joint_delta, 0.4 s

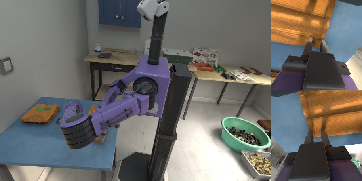R joints 48 -16 93 82 -95 -120 126, 288 196 817, 6 1 -100, 15 -99 0, 30. L joints 86 56 68 114 -77 -82 -89, 417 215 817, -5 -1 -100, -14 99 0, 30. Torso joints 765. Base. Camera 59 788 1507, 8 -87 -49, -99 -14 9

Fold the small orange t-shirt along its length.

R500498499492501503494500 L497499498497496505497500 B500500500
